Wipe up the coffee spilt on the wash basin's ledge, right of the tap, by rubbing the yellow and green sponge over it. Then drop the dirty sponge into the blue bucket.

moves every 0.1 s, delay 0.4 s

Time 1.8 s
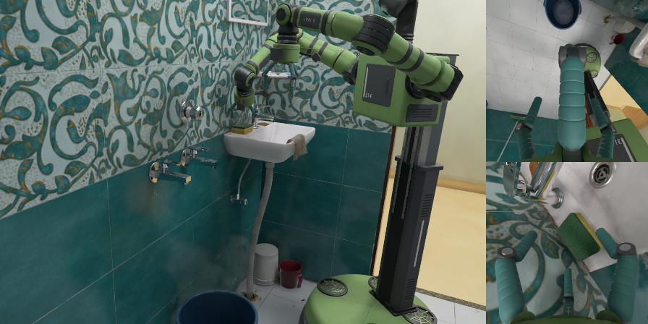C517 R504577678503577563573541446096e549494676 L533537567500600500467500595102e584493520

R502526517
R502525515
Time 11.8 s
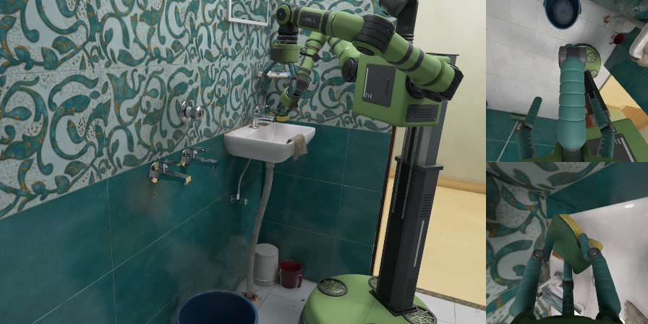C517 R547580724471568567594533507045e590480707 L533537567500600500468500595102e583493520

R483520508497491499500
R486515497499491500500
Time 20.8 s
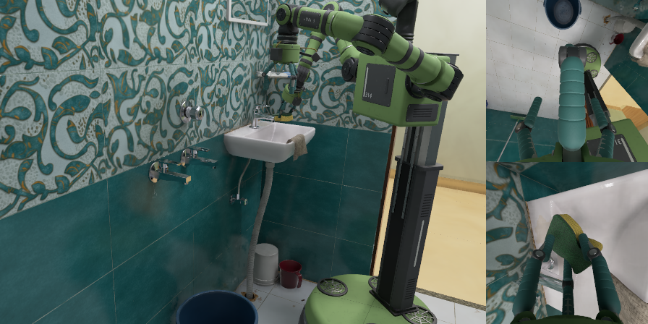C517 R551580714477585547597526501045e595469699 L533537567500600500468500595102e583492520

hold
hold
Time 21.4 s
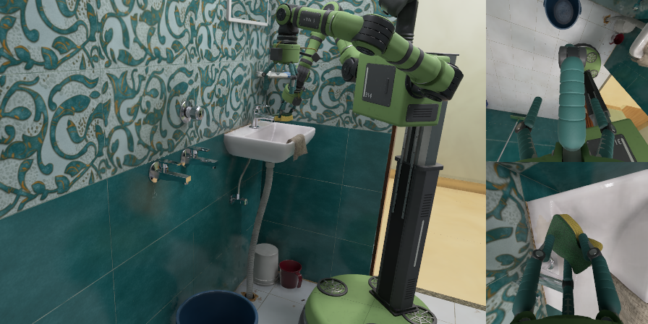C517 R551580714477585547597526501045e595469699 L533537567500600500468500595102e583492520

hold
hold
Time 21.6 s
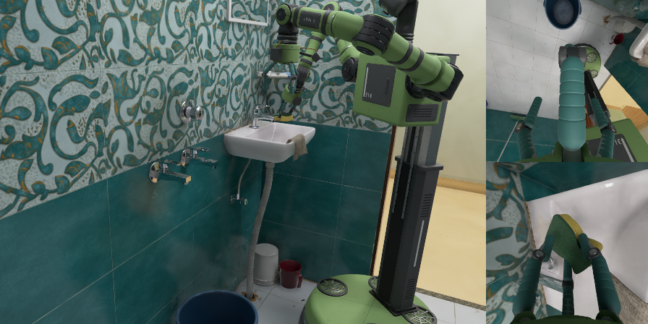C517 R551580714477585547597526501045e595469699 L533537567500600500468500595102e583492520

hold
hold
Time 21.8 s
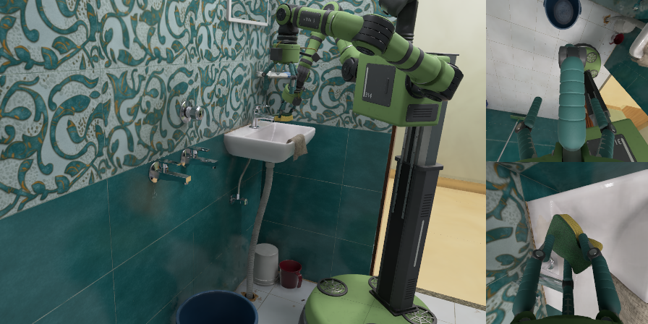C517 R551580714477585547597526501045e595469699 L533537567500600500468500595102e583492520

hold
hold
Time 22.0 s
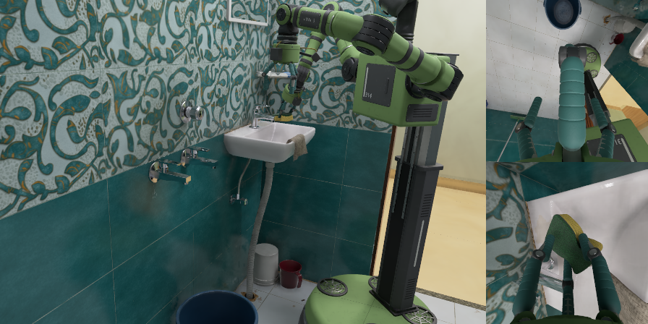C517 R551580714477585547597526501045e595469699 L533537567500600500468500595102e583492520

hold
hold
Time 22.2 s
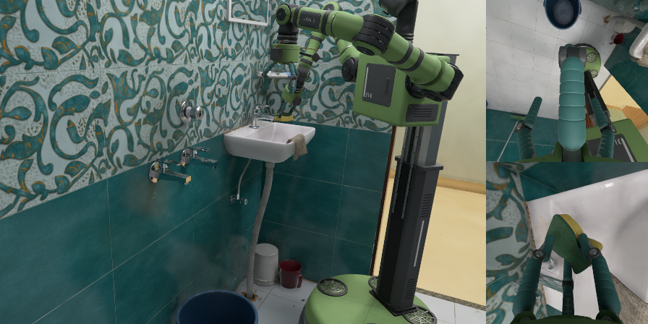C517 R551580714477585547597526501045e595469699 L533537567500600500468500595102e583492520

hold
hold
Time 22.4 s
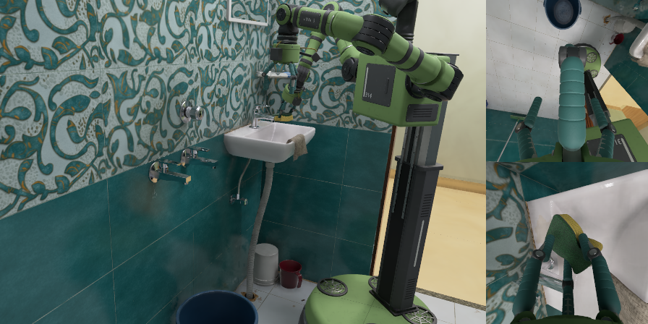C517 R551580714477585547597526501045e595469699 L533537567500600500468500595102e583492520

hold
hold
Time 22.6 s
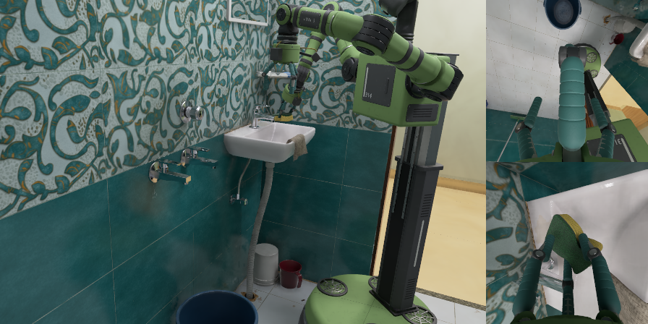C517 R551580714477585547597526501045e595469699 L533537567500600500468500595102e583492520

hold
hold
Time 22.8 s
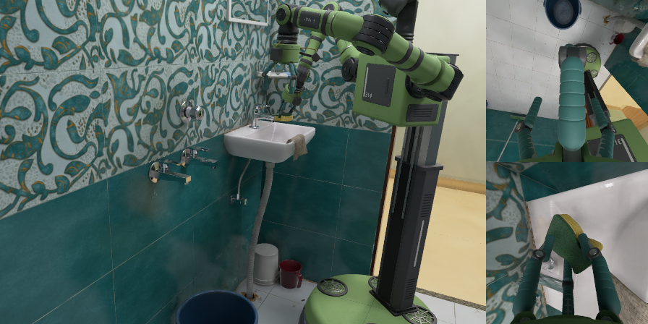C517 R551580714477585547597526501045e595469699 L533537567500600500468500595102e583492520

hold
R505494489496503497500e509496498
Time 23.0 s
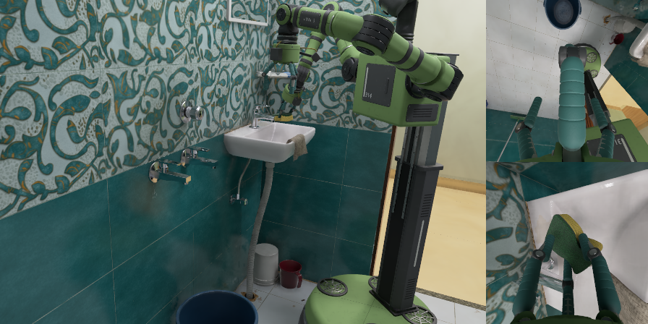C517 R551580714477585547597526501045e595469699 L533537567500600500468500595102e583492520

R511489478492505495500e518493497
R516484464487508492500e526493499
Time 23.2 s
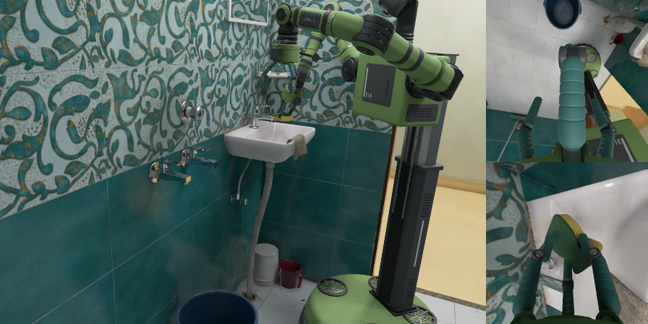C517 R551580714477585547597526501045e595469699 L533537567500600500468500595102e583492520

R518484455483508490500e529499506
R517484447480508489500e532512517
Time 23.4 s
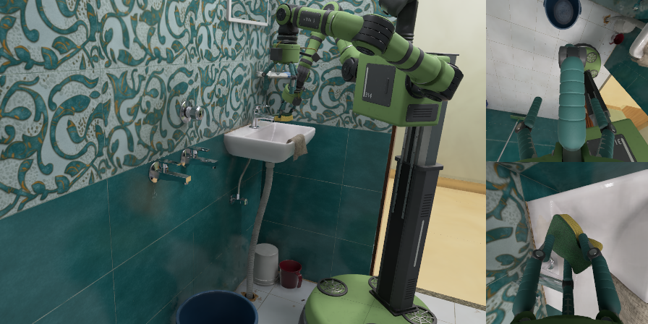C517 R551580714477585547597525501045e595469699 L533537567500600500468500595102e583492520

R515485442478507490500e530525528
R511487437476506491500e523537535
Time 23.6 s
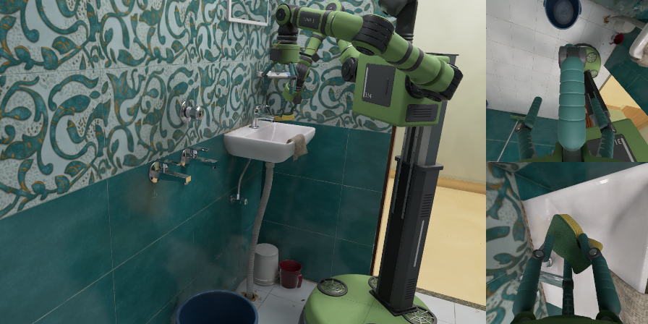C517 R552578710481588544597522497045e597468699 L533537567500600500467500595102e583492520

R508489434475505492500e510537531
R504491431475504493500
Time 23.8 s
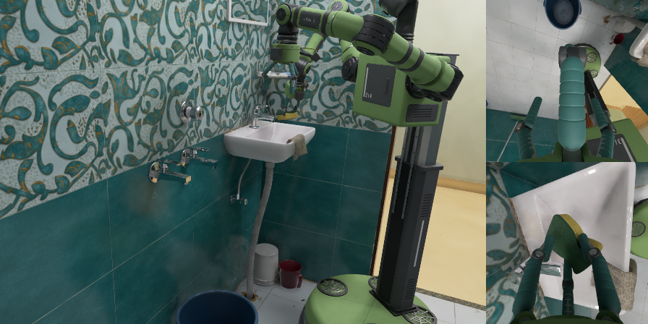C517 R556575703488592537598517490045e601467699 L533537567500600500467500595102e583492520

R500492429475503494500
R497494428475503495500
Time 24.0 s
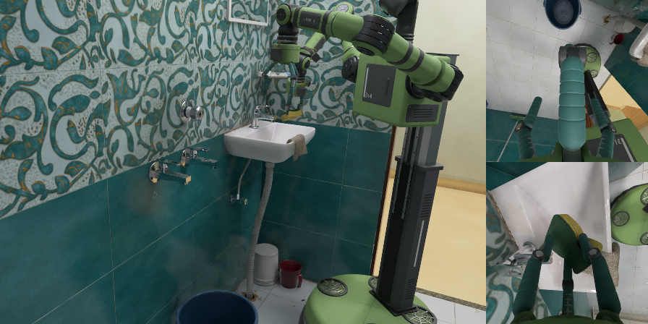C517 R558572693494597525598510485045e607470703 L533537567500600500468500595102e583493520

R495496428474503496500
R494498430474502496500
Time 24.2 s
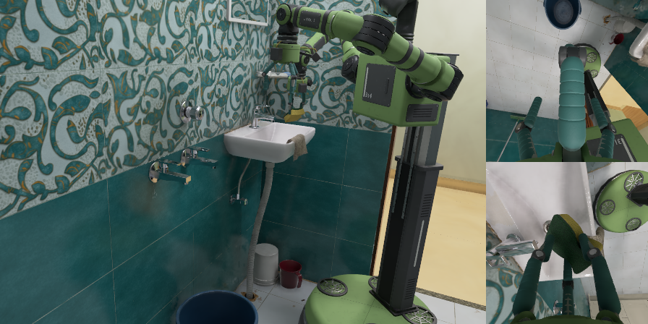C517 R559571683499599512598503481045e610476708 L533537567500600500468500595102e583492520

R494500431473502497500
R494502433473502498500
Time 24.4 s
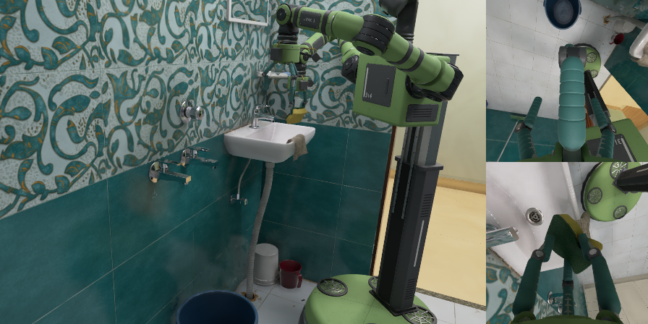C517 R559569671502600498598497480045e608481711 L533537567500600500468500595102e583493520

R494505436473502499500
R494510439474502500500
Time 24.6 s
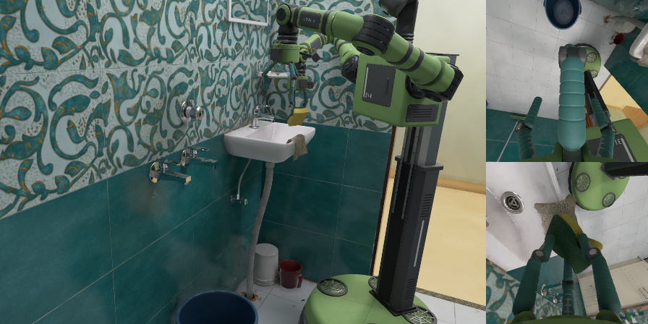C517 R559568660505599484597492479045e604485714 L533537567500600500467500595102e583492520

R494516442474502501500
R493524444474504504500
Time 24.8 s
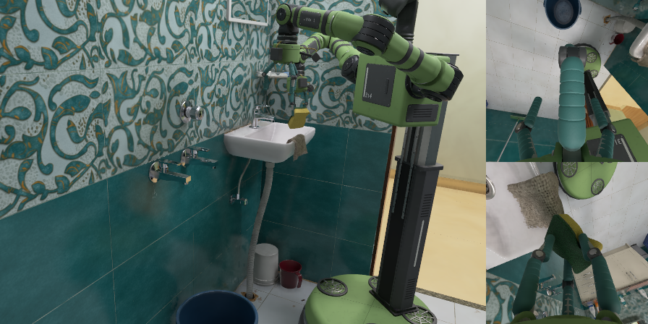C517 R558568649506595470597487480045e599491716 L533537567500600500468500595102e583492520

R492530447475505506500
R493533450476506508500
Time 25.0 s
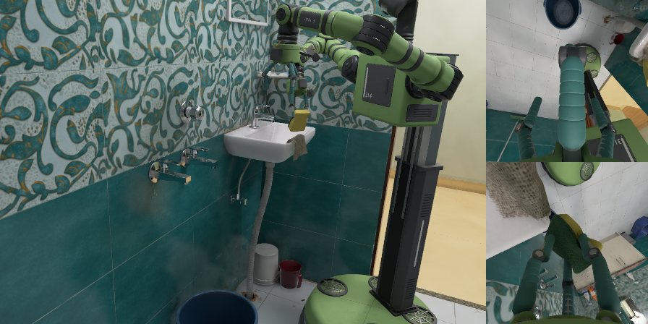C517 R557569639507590457597484481045e594498718 L533537567500600500468500595102e584492520

R494532453477507509500
R495529457479508510500
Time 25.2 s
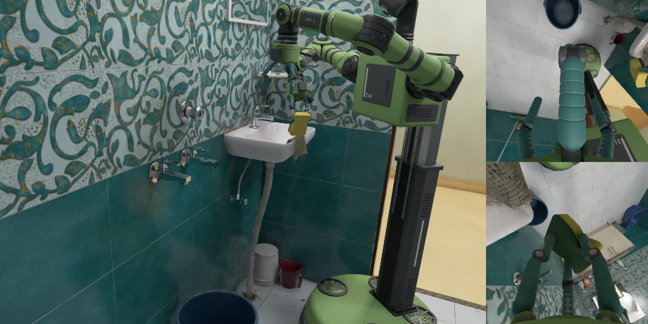C517 R556572629506583444597481483045e590505718 L533537567500600500468500595102e583492520

R495526460481509510500
R496522463485510509500e502565490
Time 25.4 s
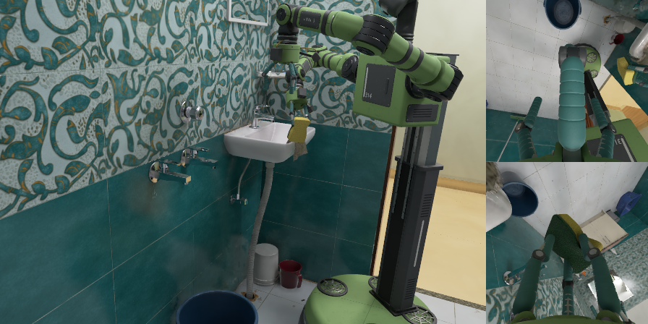C517 R555577621502575433597482482045e586513719 L533537567500600500468500595102e583492520

R496520467488512508500
R496519469491516508500
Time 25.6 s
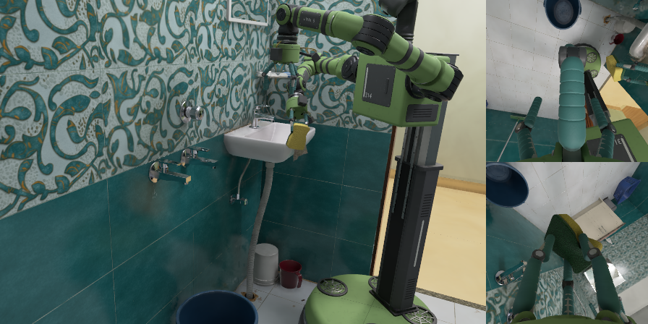C517 R554582613495565425597485481045e583522718 L533537567500600500467500595102e583492520

R494521472495520509500
R490528472498523509500
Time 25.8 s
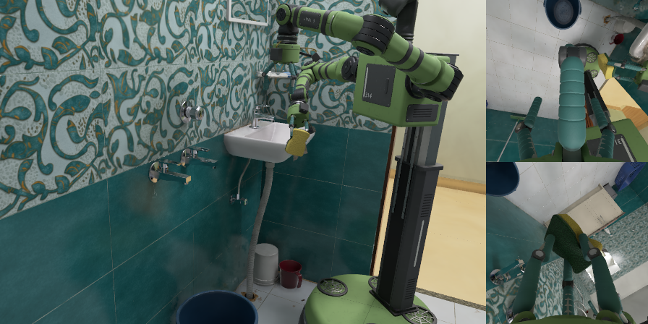C517 R553586607488557419597488478045e581530717 L533537567500600500467500595102e583492520

R485536473502525508500
R476544473506526506500
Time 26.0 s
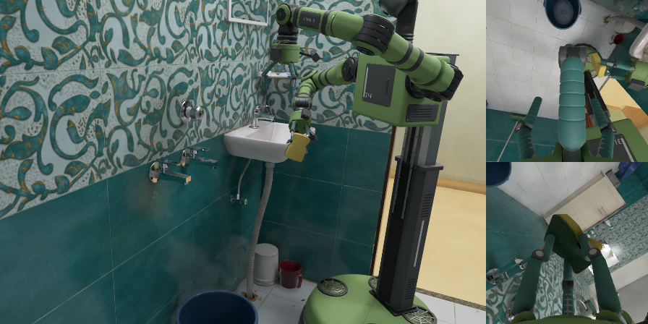C517 R553589601481551416596490473045e582542715 L533537567500600500467500595102e583492520

R468549473509525504500
R460552474512523502500
